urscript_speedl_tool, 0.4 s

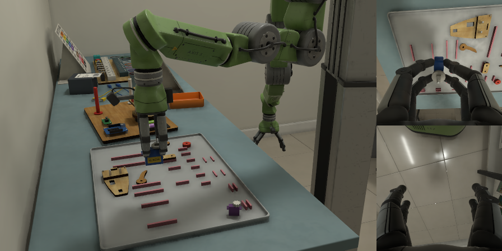R 362 794 1720, 0 100 0, -100 0 -6, 126, tips 18 -74 147, 18 74 147, -18 74 147, -18 -74 147. L -91 356 792, 0 100 0, -19 0 98, 15, tips 18 14 146, 18 -17 146, -18 -16 146, -18 14 146. Base. Camera 1314, -1 36 93, 100 3 0

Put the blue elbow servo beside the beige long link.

speedl(in_tool([0.000, 0.000, 0.000, 0.00, 0.00, 0.00]), a=5) # right
rq_move(0) # right
set_thumb([0.000, 0.000, 0.000]) # right
set_index([0.000, 0.000, 0.000]) # right
set_middle([0.000, 0.000, 0.000]) # right
set_ring([0.000, 0.000, 0.000]) # right
speedl(in_tool([0.087, 0.165, -0.081, 0.00, 0.00, -0.57]), a=5) # left
rq_move(255) # left
set_thumb([0.000, 0.000, 0.000]) # left
set_index([0.000, 0.000, 0.000]) # left
set_middle([0.000, 0.000, 0.000]) # left
set_ring([0.000, 0.000, 0.000]) # left
set_base([0.000, 0.000, 0.000])
